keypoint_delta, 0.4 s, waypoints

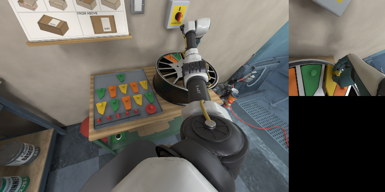R 355 372 732, 0 100 -1, 40 1 92, 9, tips 15 35 124, 24 58 126, 7 60 125, -10 40 63, -20 38 54. Base. Head -40 49. Camera 1371, 4 80 60, 100 -5 0

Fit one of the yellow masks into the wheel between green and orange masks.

R498500498504499508496499492t501509497i498496499m500497499r500500500l501500500 B500500500 E500500
